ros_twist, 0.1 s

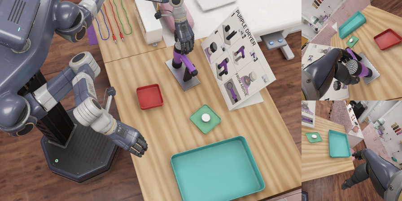R 473 -135 390, 0 0 -100, 100 0 0, 96, tips 15 -12 123, 21 106 124, 4 106 125, -13 107 122, -28 104 102. L 497 445 186, 0 0 -100, -68 73 0, 66, tips 15 -6 124, 21 -87 126, 4 -87 125, -12 -87 122, -28 -90 109. Base. Camera 643 -412 1450, -13 39 -91, 94 34 1

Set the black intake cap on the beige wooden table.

right_twist: {linear: {x: 0.000, y: 0.000, z: 0.000}, angular: {x: 0.00, y: 0.00, z: 0.00}}
right_gripper: {position: 0.096}
right_thumb: {thumb_x: 0.000, thumb_y: 0.000, thumb_z: 0.000}
right_index: {index_x: 0.000, index_y: 0.000, index_z: 0.000}
right_middle: {middle_x: 0.000, middle_y: 0.000, middle_z: 0.000}
right_ring: {ring_x: 0.000, ring_y: 0.000, ring_z: 0.000}
right_little: {little_x: 0.000, little_y: 0.000, little_z: 0.000}
left_twist: {linear: {x: 0.001, y: -0.004, z: -0.001}, angular: {x: -0.04, y: 0.01, z: -2.03}}
left_gripper: {position: 0.066}
left_thumb: {thumb_x: 0.000, thumb_y: 0.000, thumb_z: 0.000}
left_index: {index_x: 0.000, index_y: 0.000, index_z: 0.000}
left_middle: {middle_x: 0.000, middle_y: 0.000, middle_z: 0.000}
left_ring: {ring_x: 0.000, ring_y: 0.000, ring_z: 0.000}
left_little: {little_x: 0.000, little_y: 0.000, little_z: 0.000}
cmd_vel: {linear: {x: 0.000, y: 0.000}, angular: {z: 0.00}}
